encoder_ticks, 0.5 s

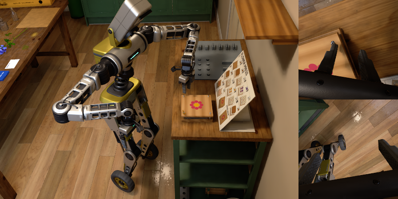R joints 90 89 -98 131 -95 84 -137, 300 -340 124, 0 0 -100, 0 -100 0, 110. L joints 80 49 -93 123 79 -85 -110, 355 164 95, 0 -1 -100, 7 100 -1, 40. Torso joints 464. Base. Camera 970 -1070 1253, -44 60 -67, 84 53 -8
3070,3059,935,3540,965,3003,485,110,2962,2609,995,3443,2951,1083,795,40,464,0,0,2048

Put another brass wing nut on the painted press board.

3070,3059,935,3540,965,3004,485,110,2908,2917,1009,3552,2926,1125,1053,40,464,0,0,2048
